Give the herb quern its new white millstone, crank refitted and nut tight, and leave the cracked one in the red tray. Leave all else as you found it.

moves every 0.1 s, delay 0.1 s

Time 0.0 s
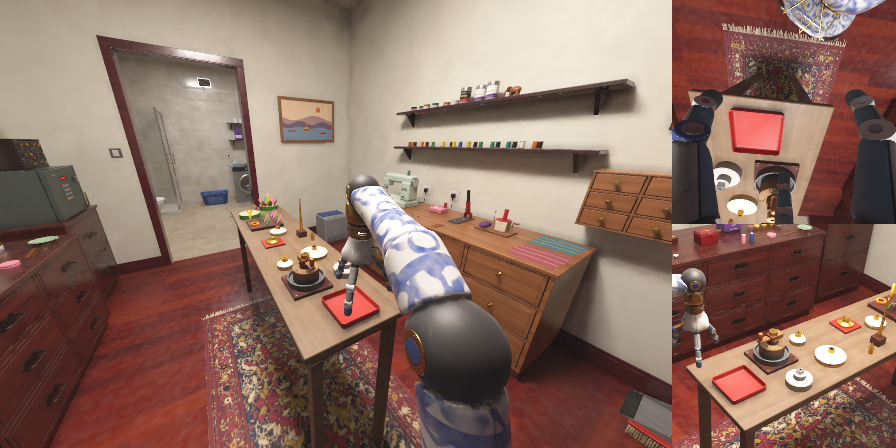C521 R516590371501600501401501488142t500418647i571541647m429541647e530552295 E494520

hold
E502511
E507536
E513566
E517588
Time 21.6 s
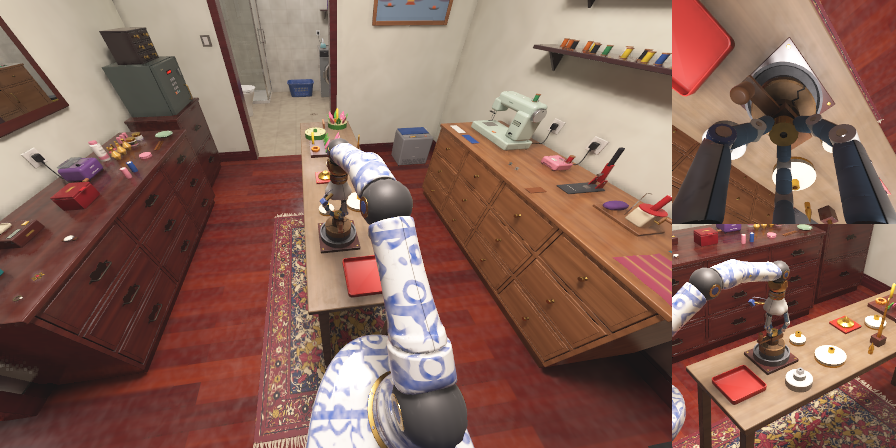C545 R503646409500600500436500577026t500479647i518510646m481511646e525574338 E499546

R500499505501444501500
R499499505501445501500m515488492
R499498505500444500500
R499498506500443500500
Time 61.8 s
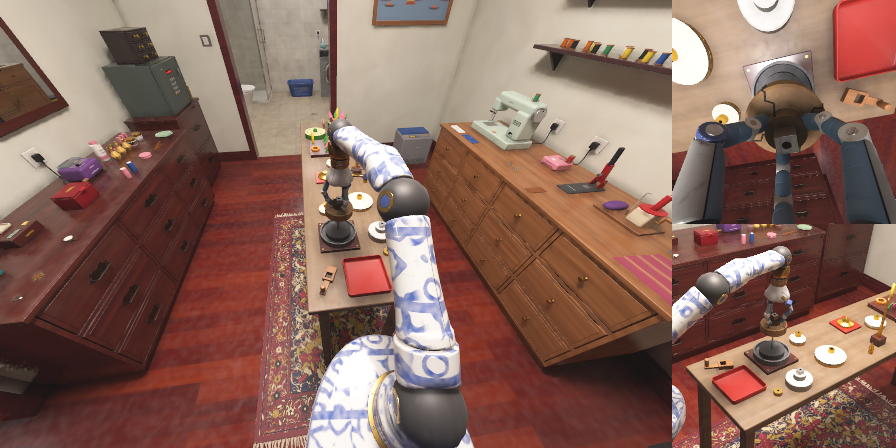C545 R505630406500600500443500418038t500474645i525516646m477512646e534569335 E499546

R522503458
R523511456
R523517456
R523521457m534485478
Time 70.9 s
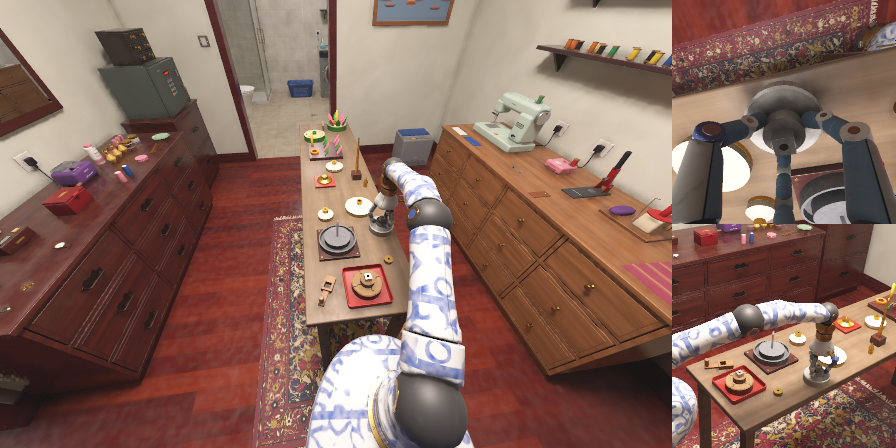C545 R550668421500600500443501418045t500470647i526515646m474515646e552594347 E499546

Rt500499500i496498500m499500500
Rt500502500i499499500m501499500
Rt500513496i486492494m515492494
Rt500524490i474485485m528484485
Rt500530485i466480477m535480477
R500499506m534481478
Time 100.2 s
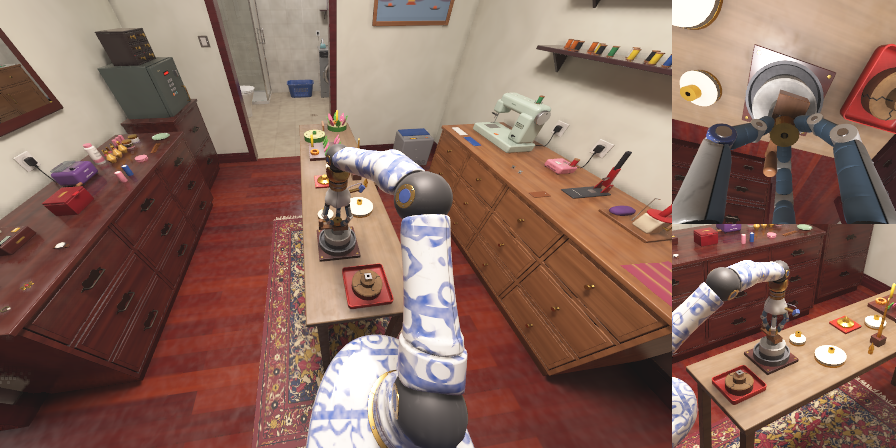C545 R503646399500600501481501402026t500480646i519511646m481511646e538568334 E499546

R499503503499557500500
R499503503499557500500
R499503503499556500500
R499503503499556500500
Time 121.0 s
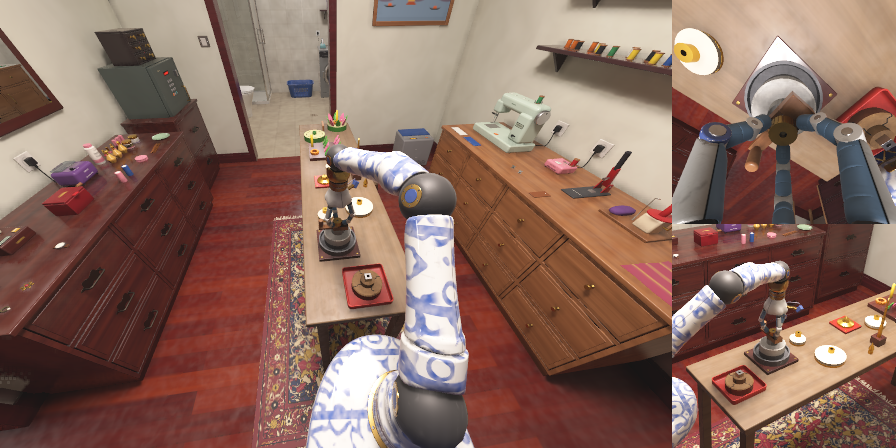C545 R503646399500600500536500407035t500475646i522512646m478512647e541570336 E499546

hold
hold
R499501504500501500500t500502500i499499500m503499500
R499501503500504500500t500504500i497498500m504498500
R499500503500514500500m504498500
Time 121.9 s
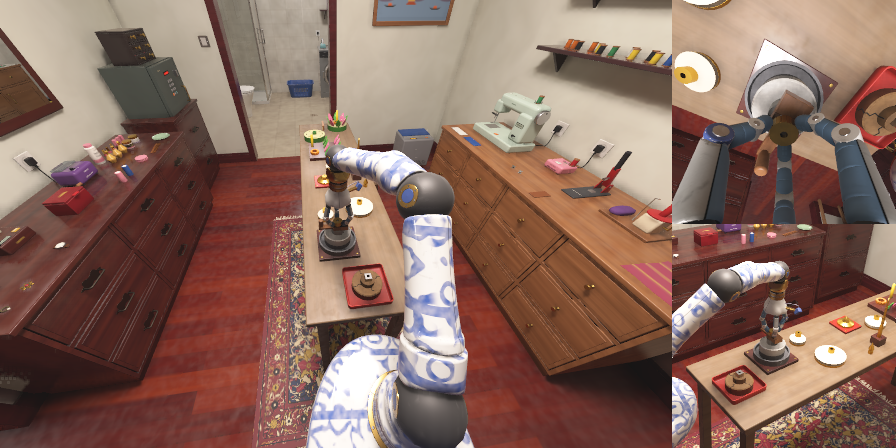C545 R503646399500600500500500400030t500477647i520511646m481512647e539569335 E499546

R499500503499555500500t500510496i488494494m514490494
R499501503499556500500t500513494i483491491m518489491
R500501503499556500500
R500500503499556500500m515490492
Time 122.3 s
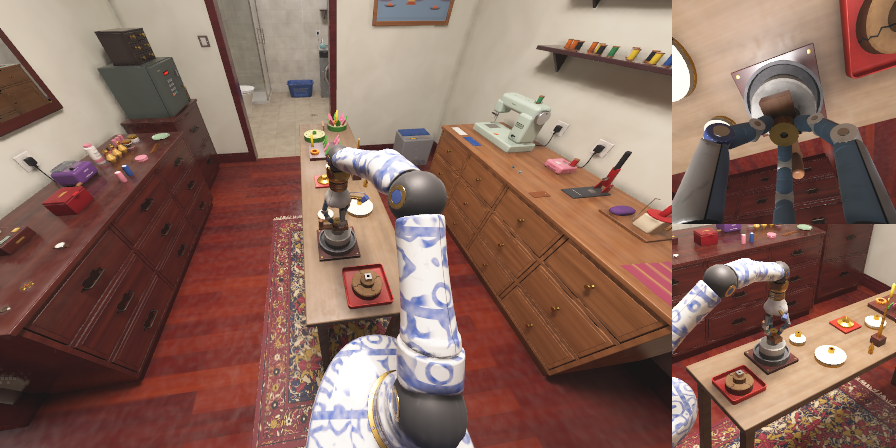C545 R503646399500600500420500440027t500479646i519510646m483511646e533566333 E499546

R500500503499556499500t500512495
R499500503499555499500
R499501503500555500500m515489492
R500501503500556500500
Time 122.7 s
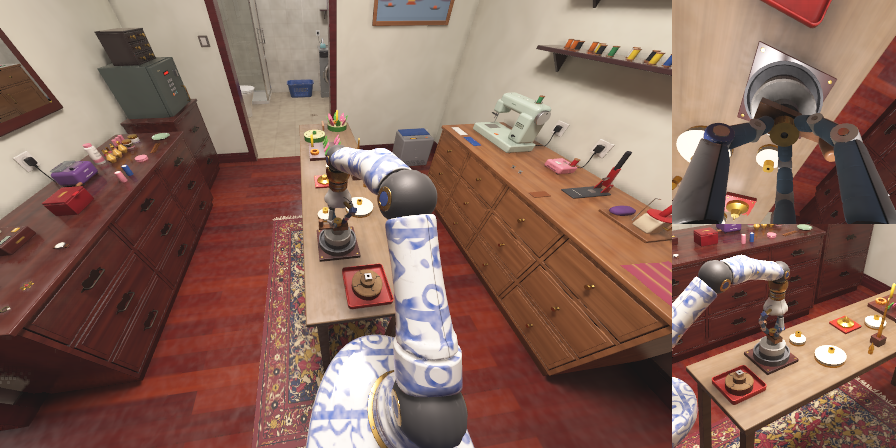C545 R503646399500600500400500509027t500479646i519510646m483511646e530566332 E499546

R500501503499556500500
R500501503499556500500
R499501503499555499500
R499501503499556499500
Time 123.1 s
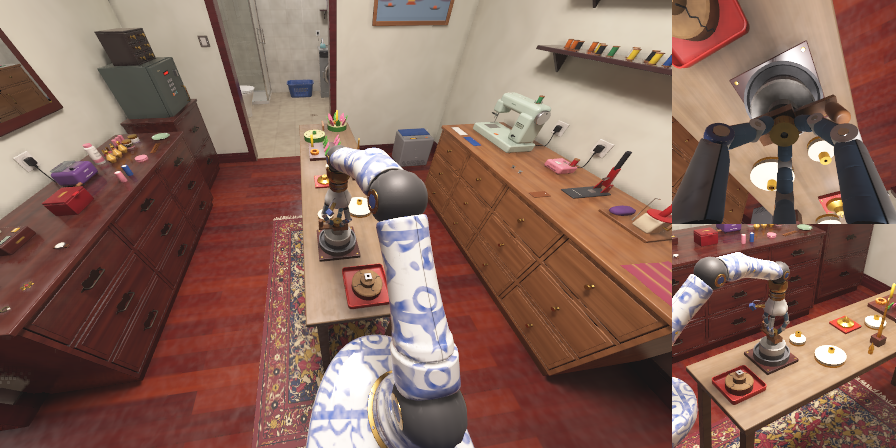C545 R503646399500600501440499580027t500479646i519510646m483511646e525565330 E499546

R499501503499556500500
R500501503500555500500
R500501503500555500500
R499501503499556500500
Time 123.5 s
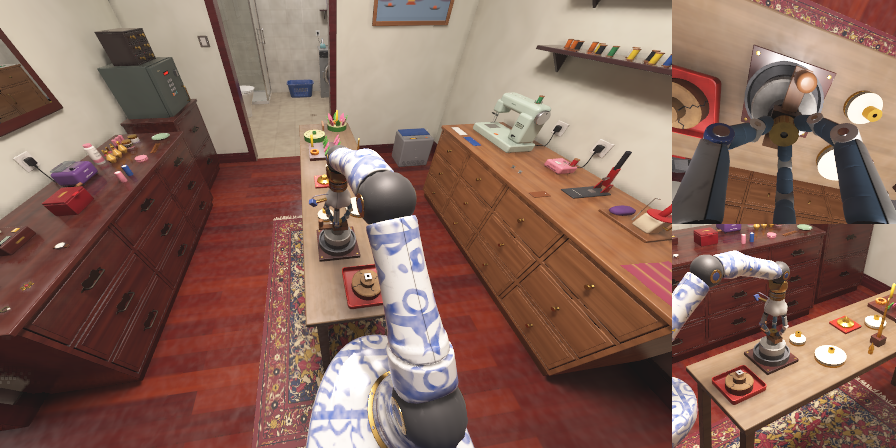C545 R503646399500600501530500595027t500478646i519510646m483511646e519565329 E499546

R499501503499555499500
R499501504500555499500
R500501504500556500500
R500501504500556500500i485491492
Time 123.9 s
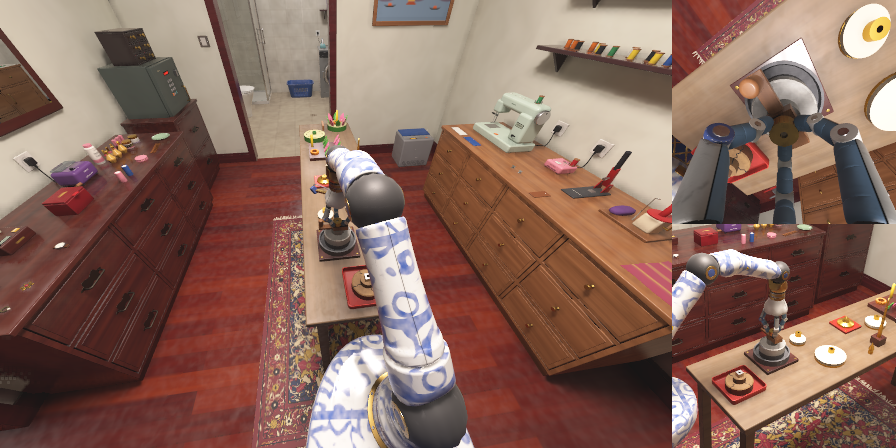C545 R503646399500600500585500552027t500478646i519510646m483511646e515565328 E499546

R500502504500556499500
R499502504500556499500
R500501504500555499500
R500501504500549500500
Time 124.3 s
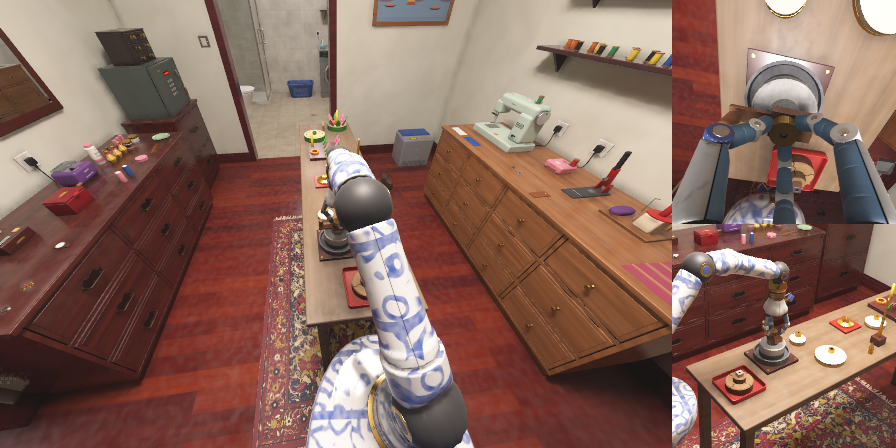C545 R503646399500600500592500461027t500478646i519510646m483511646e509567327 E499546

R500502504500541500500
R500502504499524499500
hold
hold
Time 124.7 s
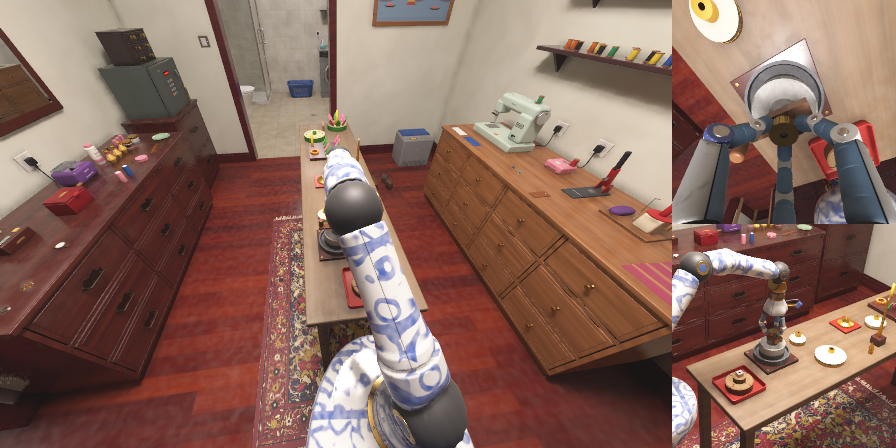C545 R503646399500600500562500422027t500478646i519510646m483511646e507568327 E499546

hold
R500500504500498500500t500506498i493495497m508495497
R500499504500494500500t500501500i499500500m501500500
R500499504500485500500t500499500i501500500m499500500
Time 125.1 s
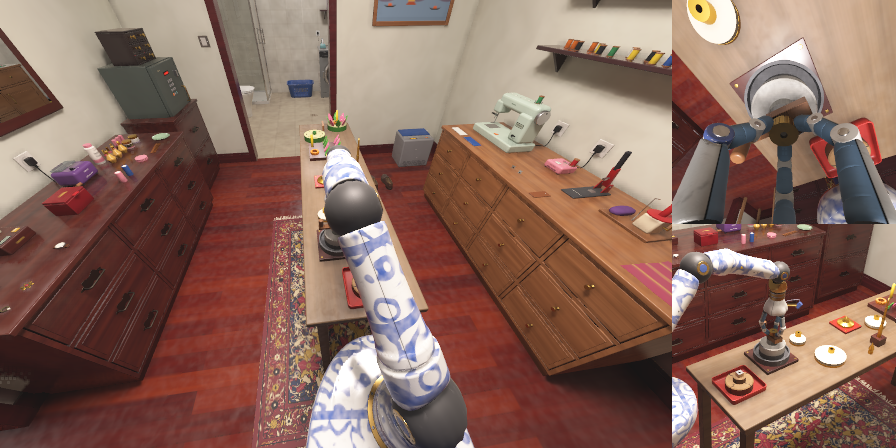C545 R503646399500600500564500423027t500478646i519510646m482511647e507567327 E499546

R500500504501475500500t500498500i501500500m499501500
R500500504501461500500t500498499i502500499m499501499
R500500504500450500500
R499501504500446500500i502501500m500501499
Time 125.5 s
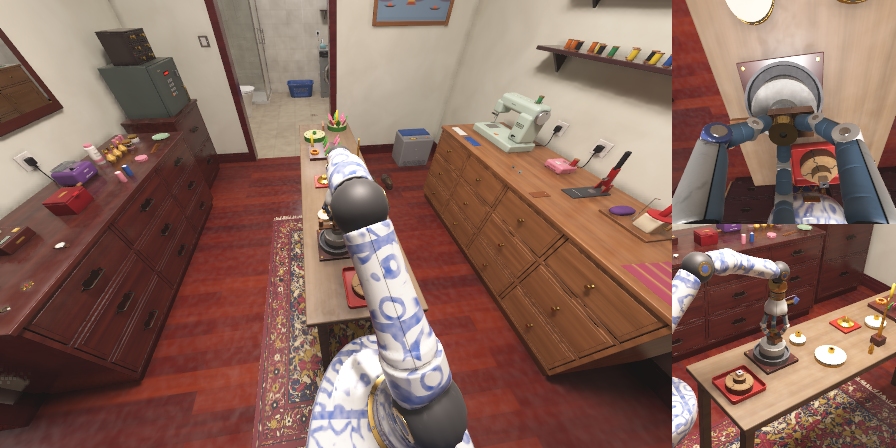C545 R503646399500600500591500459032t500475646i521511646m479512647e510566327 E499546

R499501503500444500500
R499501503500444500500
R499501504500445500500
R499500503500444500500m499501500
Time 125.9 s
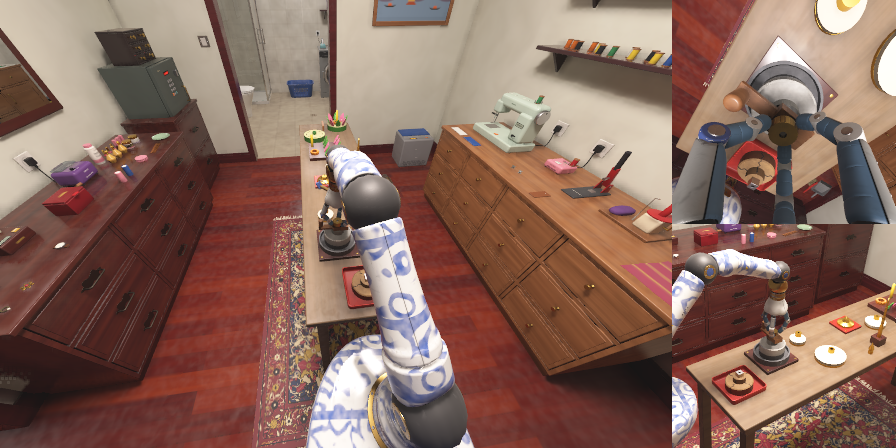C545 R503646399500600500587500550034t500475646i522511646m479513646e515565328 E499546

R500500503500445501500
R500501503500445501500i500501500
R499501503500445500500t500499501m499500500
R499501503500445500500i501501500
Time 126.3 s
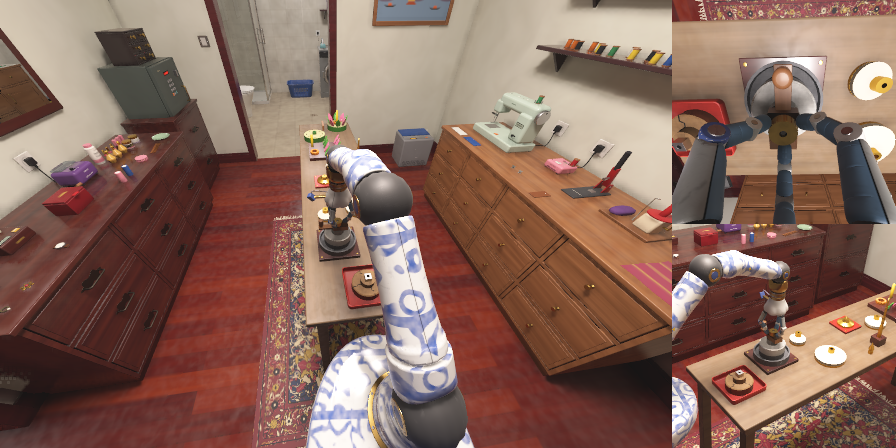C545 R503646399500600500531500595035t500475646i522512646m478514646e519565329 E499546

R500501503500445501500m499500500
R500501503500444501500
R499500503500444500500i500501500
R499501503500444500500
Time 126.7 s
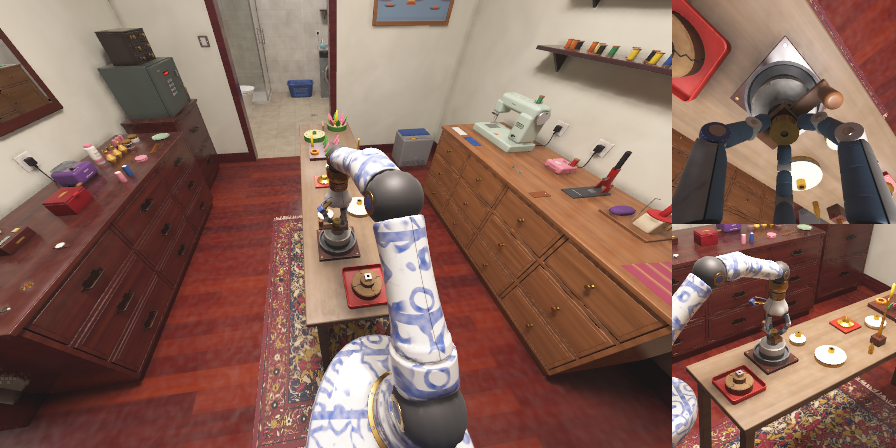C545 R503646399500600500441500581037t500474647i523513646m477513646e525565330 E499546

R499501504500445500500
R499500504500445501500
R499500503500445501500
R499501503501445500500
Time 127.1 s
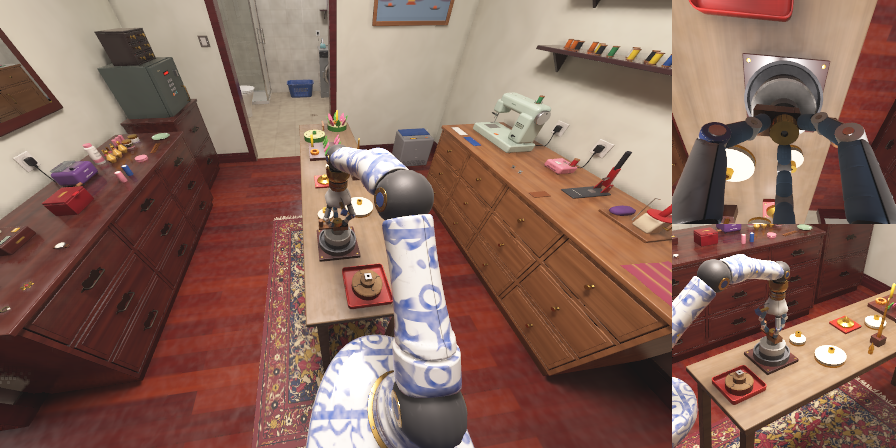C545 R503646399500600500402500521037t500474647i523513646m477514646e529566332 E499546

R499501503501445500500
R500500503500445500500
R500500504500445501500
R499501504500445501500e511483485
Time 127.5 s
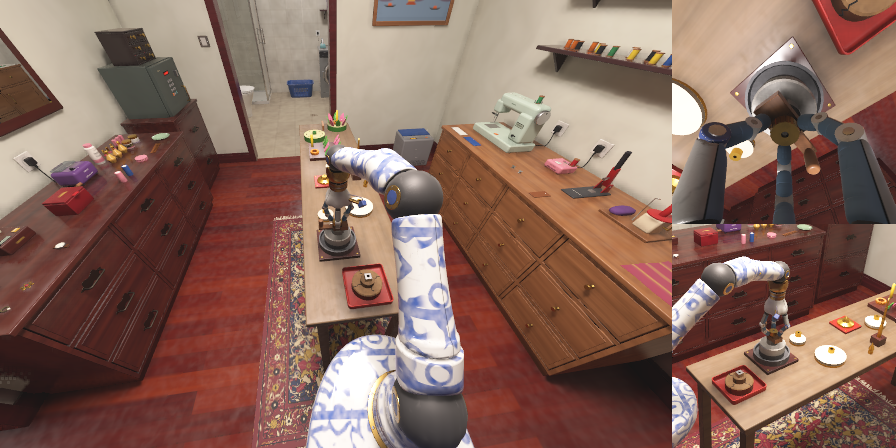C545 R503646399500600500419500442037t500474647i523513646m477514646e533566333 E499546

R499501503500444500500
R499501503501444500500
R499501503501445501500
R499502503500450501500
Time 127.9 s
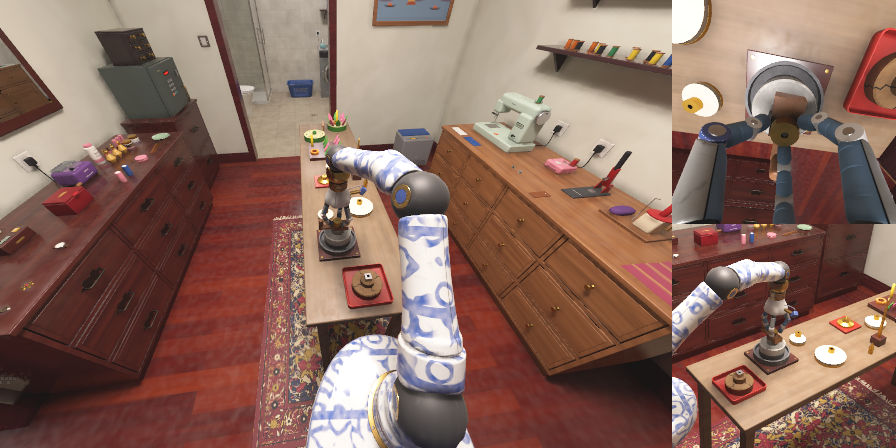C545 R503646399500600500489500401037t500474647i523513646m477514646e537568334 E499546

R499501504500459501500
R499501504500476500500
hold
hold
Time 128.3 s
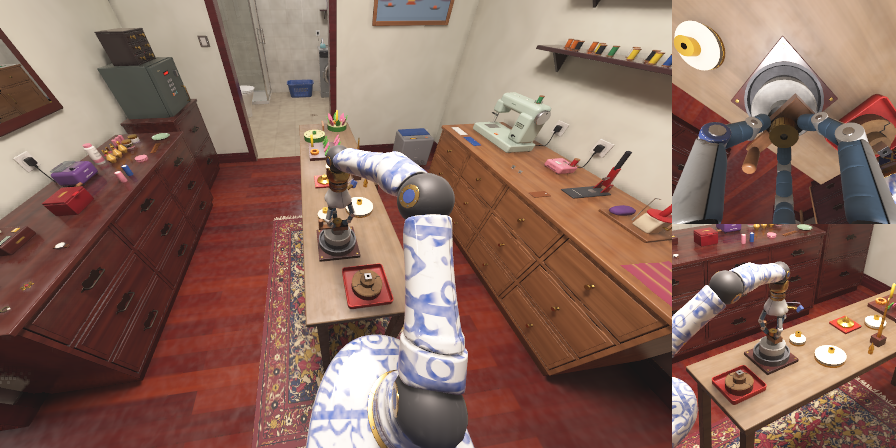C545 R503647399501600500537500407037t500474647i523513646m477514646e540570336 E499546

hold
R500500503500502501500t500503500i499499500m502499500
R499500503500505501500t500505500i497498500m504497500
R499500504500513500500t500505500
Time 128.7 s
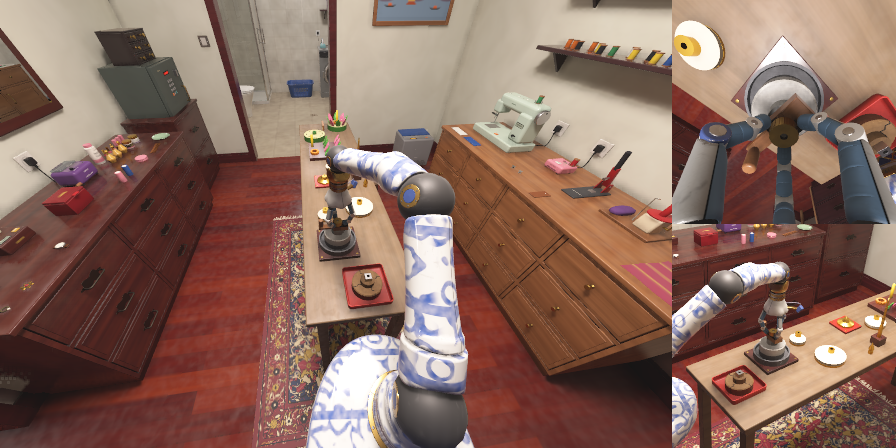C545 R503647399500600500534500406033t500476647i522513646m479513646e540570335 E499546

R499501504500524500500t500505500i497498500m504497500
R500501503499539500500t500503500i496498500m499500500
R499501503499550500500t500503499i496499499m504497499
R499501504499554500500t500508496i490496496m510493495
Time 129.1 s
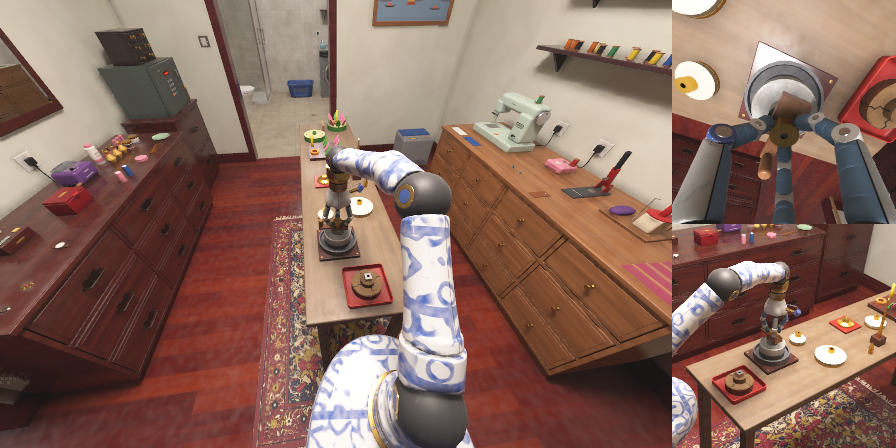C545 R503647399500600500481500402030t500478647i520511647m480512647e537568334 E499546

R499501503500556500500t500513494i485493493m517490492
R499501503499556500500t500514493i483492491m516490491
R500502502499556500500t500513494i484493493m513491493
R500501502500490500500t500514494i483492492
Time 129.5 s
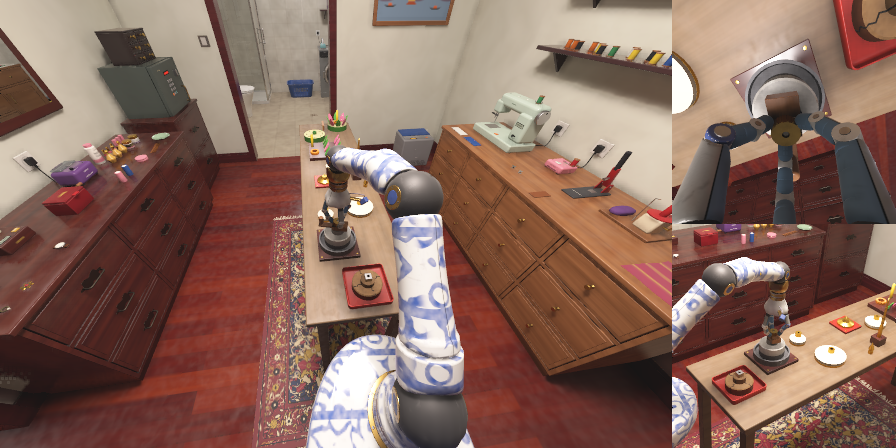C545 R503647399500600501414500448028t500478647i522511646m484511646e532566333 E499546

Rm512491493
Rt500512495i486490493m516494492
Rt500511495m518495492
hold
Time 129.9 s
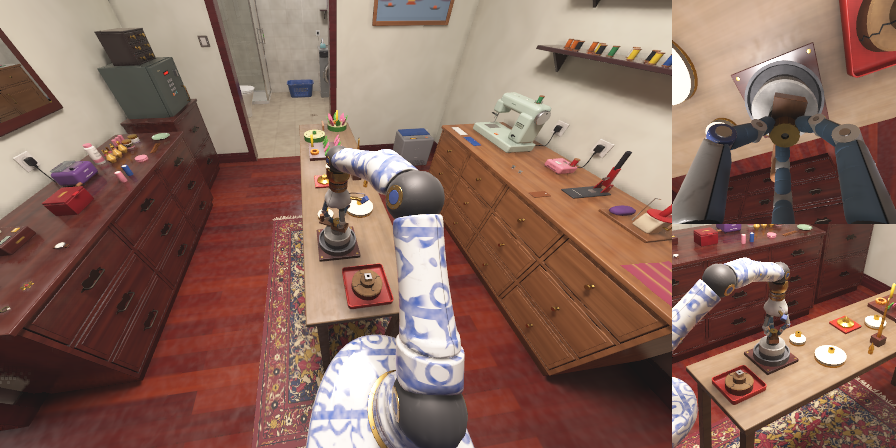C545 R503647399500600500433500426026t500480646i519512646m481509646e534567333 E499546

R500501503500501500500t500514493i483487490m522493489
R499501503500503500500t500522488i474482482m530488480
R499501503499506500500t500523488i472481481m532487479
R500500503499512501500
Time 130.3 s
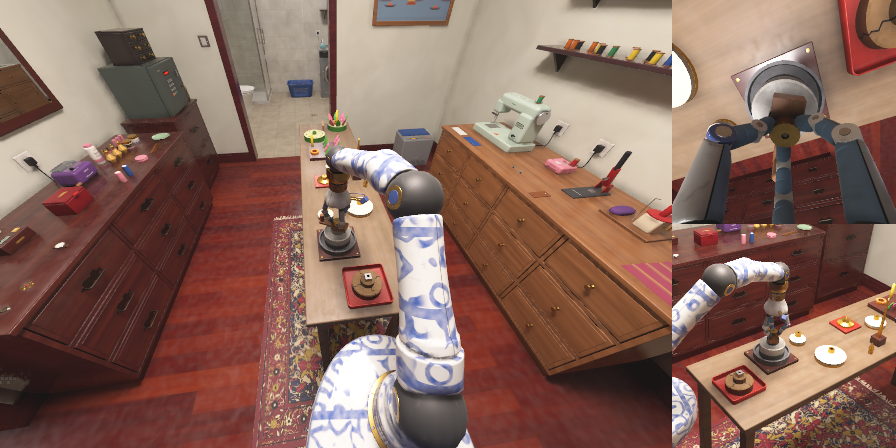C545 R503647399500600500429500429025t500481646i520510646m483510645e534567333 E499546

R500500503500517501500t500523487i470483480
R500500502500519500500
R500501502499519500500
R500501502499520500500t500522488i468486481
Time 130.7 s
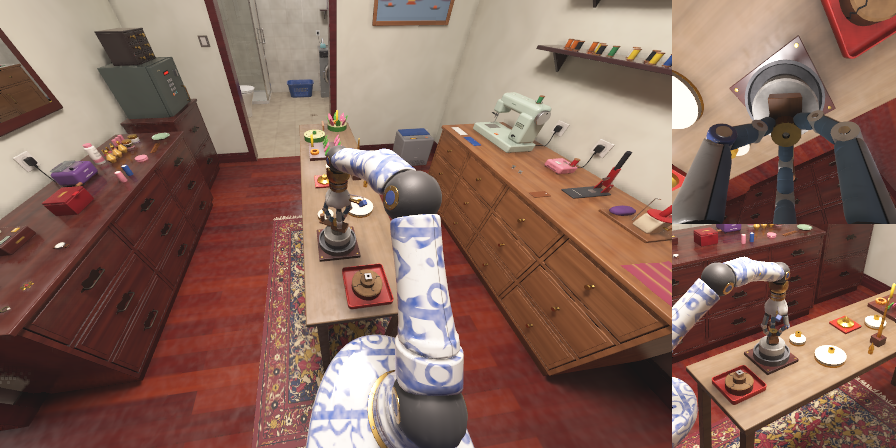C545 R503647399500600500413500450025t500481645i522508646m484512645e532567333 E499546

R499501502500520500500
R499501502500520500500
R499501502500520500500i467487480m529484479
R499501502499519500500
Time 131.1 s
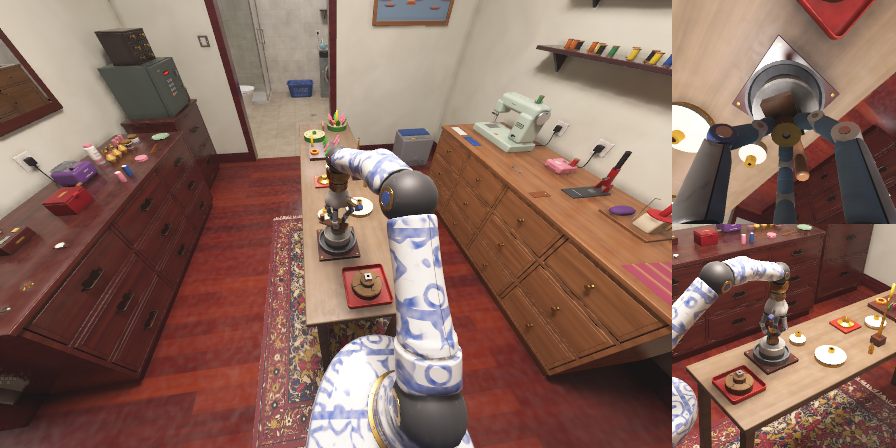C545 R503647399500600500403500474025t500481645i522508646m484512645e531566332 E499546

R499501502499519501500
R499501502500520501500
R499501502500520500500
R498501502500520500500
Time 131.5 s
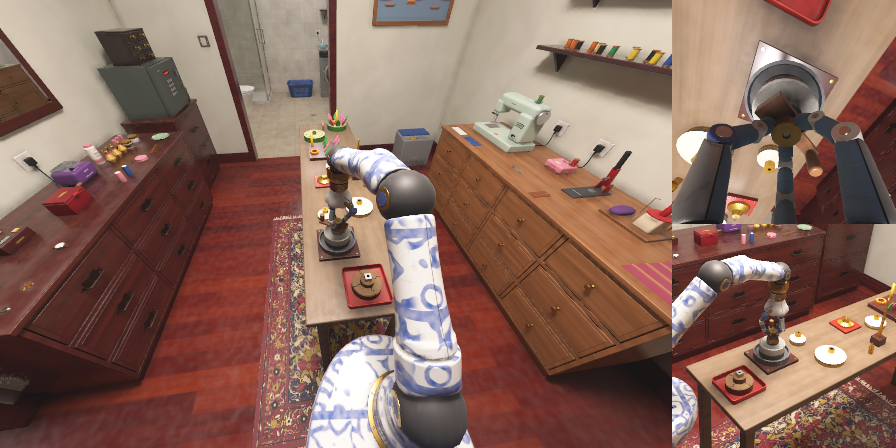C545 R503647399500600500400500506025t500481645i521509646m484511645e529566332 E499546

R498501502500520500500i467488480
R498501502500520500500
R498501503499520500500
R498501503499520500500
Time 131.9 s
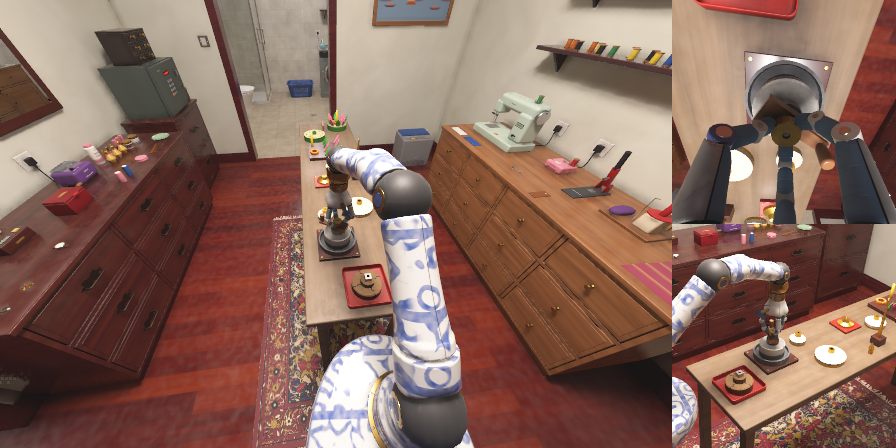C545 R503647399500600500406500535025t500481645i521509646m484511645e527566331 E499546

R498501503500520500500
R498501503500520500500
R498501503500520500500
R497501503500520500500t500521489i466489480m530485479
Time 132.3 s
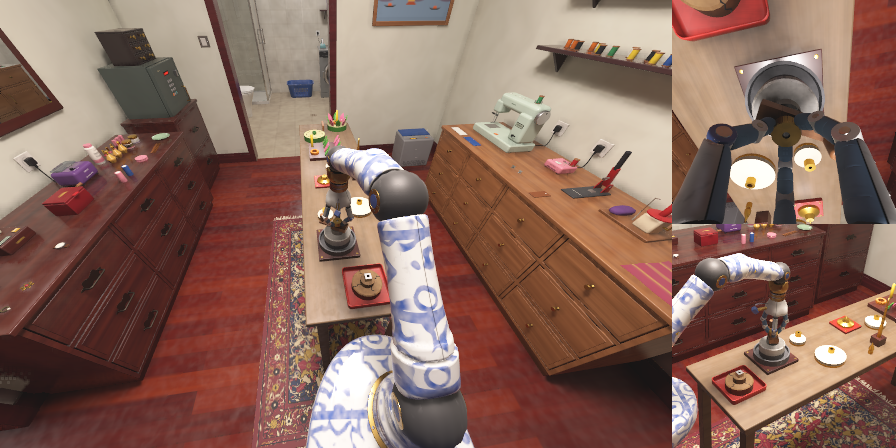C545 R503647399500600500420500560025t500481645i521509646m484511645e526565331 E499546

R497501503500519500500
R498501504500512500500
hold
hold
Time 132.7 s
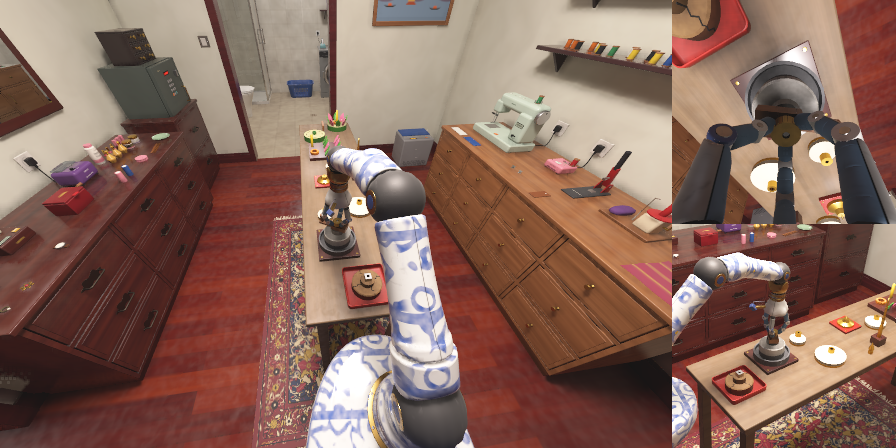C545 R503647399500600500432500573025t500481646i521509646m484511645e525565331 E499546

R497501504500503500500t500519491i468491482m527487482
R497501504500509500500t500516493i470493485m524489485
R498501504500527500500t500514494i473494487m522490487
R498502504500545500500t500513494i475495488m521491488
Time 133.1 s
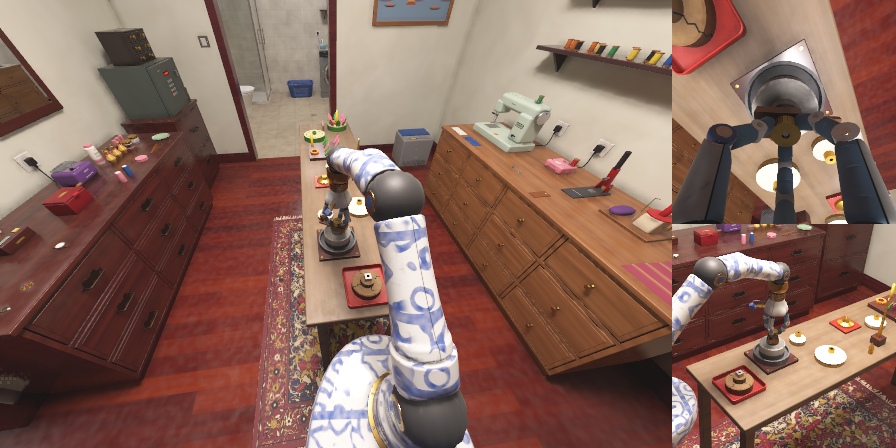C545 R503647399500600500447500585026t500480646i521510646m484511645e524565330 E499546

R498502504500553500500t500512495i476496489m520492489
R498502504499554500500t500511496i477496490m519493490
R498502505499556500500t500510496i478496490m518493490
R498502505500556499500t500508497i480496492m516494492
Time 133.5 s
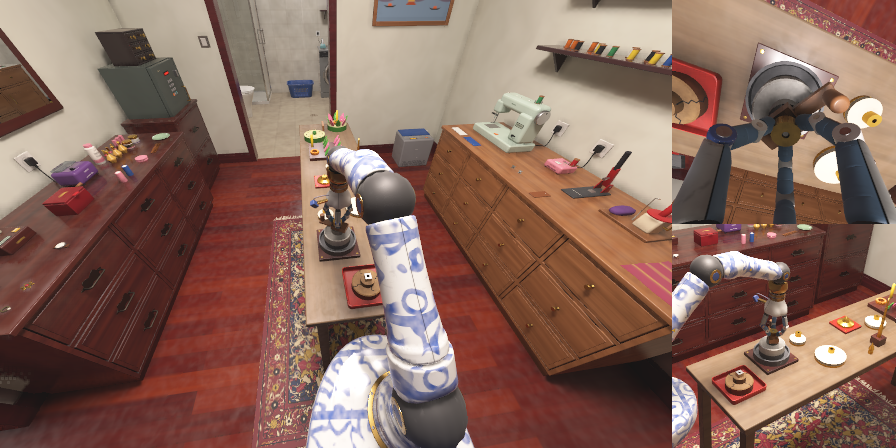C545 R503647399500600499524501597027t500479647i522510646m485513645e519565330 E499546

R498502505500555499500i478498491m515492492
R499502505500553499500i476502491m513489492
R501502505500541500500i476506491m511484492
R502502505500528500500t500512494i481501493m509482494
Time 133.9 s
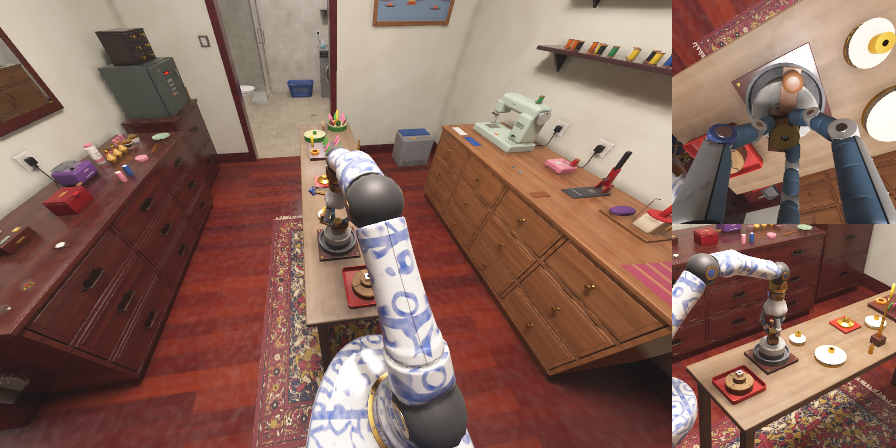C545 R502647399500600500578501562029t500479647i523501645m489521644e516565329 E499546

R500501503500491500500
Ri487501496m506481495
R500502501500494499500t500516493i489500496m509482493
R500502502
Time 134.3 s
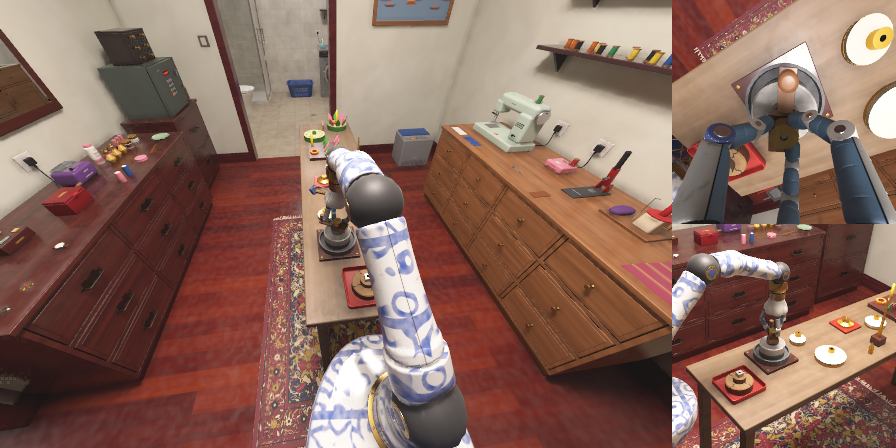C545 R502647399499600500576501565027t500478647i520502644m488520645e515565328 E499546

Rt500514494i488498495m509484493
R500502502500502500500t500519491i482494491m516480489
R500502502500504499500t500525486i475489484m523476482
R500502502500508499500t500526486i474489484m523476481
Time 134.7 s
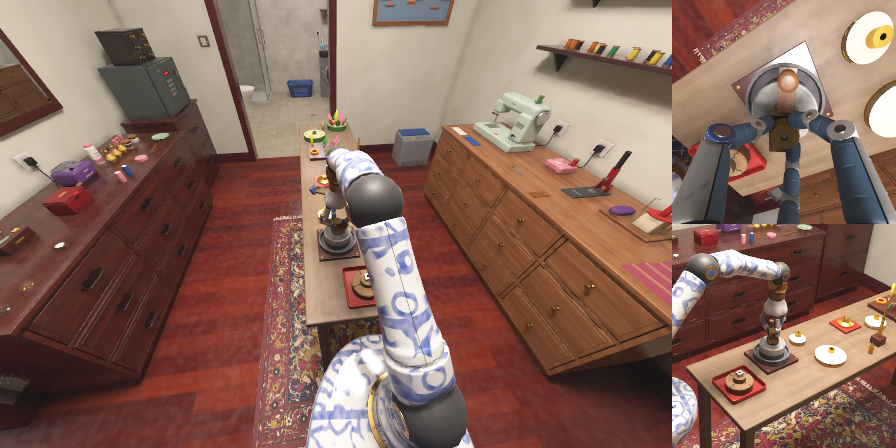C545 R502647399499600500578501563027t500479646i520501644m490520644e515566328 E499546

R500502503500514499500
R500501503500518499500m520474483
R499501504501520499500
R499502503500497500500i470493483m513473485
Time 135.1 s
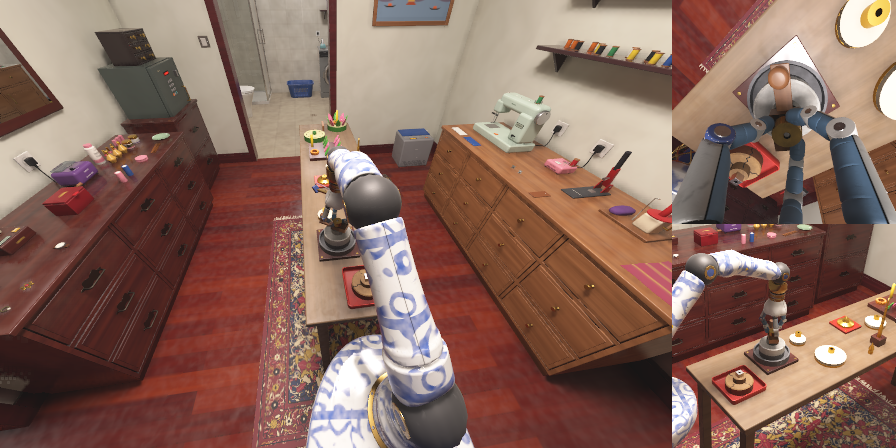C545 R502647398499600499590502543029t500479646i523497644m498522642e514566328 E499546

Ri469495484m510472487
R499501503
Rt500525486i473497486m510470486
hold
